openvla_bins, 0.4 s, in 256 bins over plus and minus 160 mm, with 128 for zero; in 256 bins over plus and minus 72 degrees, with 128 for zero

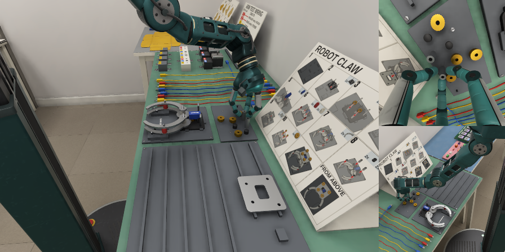R 192 -48 768, 2 81 59, -56 -48 68, 20, tips 0 -18 152, 16 9 153, -16 9 153. Base. Camera 446, -2 -81 -58

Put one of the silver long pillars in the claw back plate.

128 128 128 128 128 128 0 128 133 128 123 126 128 133 126 128 128 128 128
